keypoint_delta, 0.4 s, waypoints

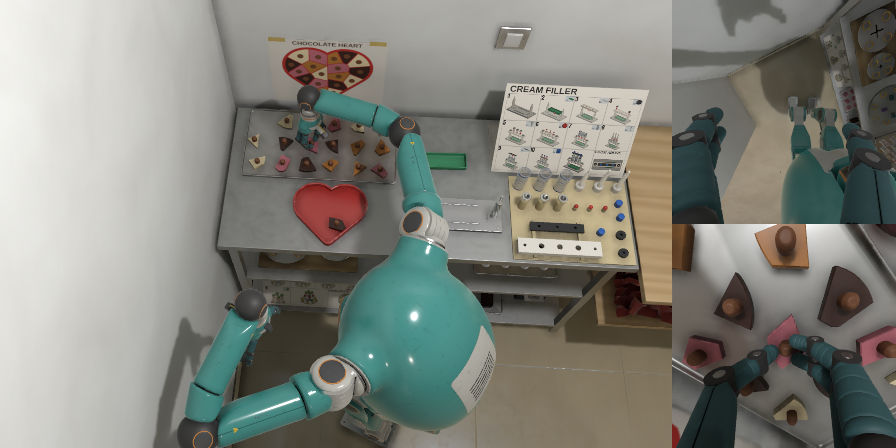R -76 1826 1195, 0 100 1, -75 1 -66, 12, tips 0 -14 145, 12 14 147, -12 15 146. L -187 1638 487, 0 100 0, 50 0 86, 126, tips 0 75 145, 12 -74 147, -12 -74 147. Base. Camera 2661, 0 90 44, 100 0 0

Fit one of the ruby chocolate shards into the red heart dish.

R500502500492500492509500508t500505499i500495499m500496499 L500500500 B500500500
